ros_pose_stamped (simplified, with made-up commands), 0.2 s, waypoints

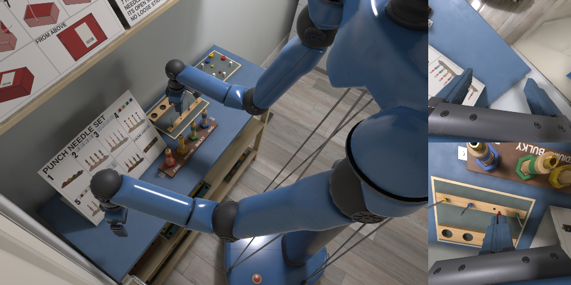R 473 -407 106, 0 0 -100, 19 98 0, 2. L 589 112 216, 0 0 -100, 0 100 0, 94. Base. Camera 342 443 1143, -2 -55 -84, -100 -1 3
right_pose: {position: {x: 0.4726, y: -0.4069, z: 0.1059}, orientation: {x: 0.098, y: 0.995, z: -0.002, w: 0.003}}
right_gripper: {position: 0.0020}
left_pose: {position: {x: 0.5893, y: 0.1117, z: 0.2160}, orientation: {x: 0.000, y: -1.000, z: 0.000, w: 0.000}}
left_gripper: {position: 0.0940}
base: {forward: 0.0000, left: 0.0000, turn_left: 0.000}

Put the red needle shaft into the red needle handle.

right_pose: {position: {x: 0.4738, y: -0.3713, z: 0.1336}, orientation: {x: 0.098, y: 0.995, z: -0.001, w: 0.001}}
right_gripper: {position: 0.0000}
left_pose: {position: {x: 0.5893, y: 0.1120, z: 0.2161}, orientation: {x: 0.000, y: -1.000, z: 0.000, w: 0.000}}
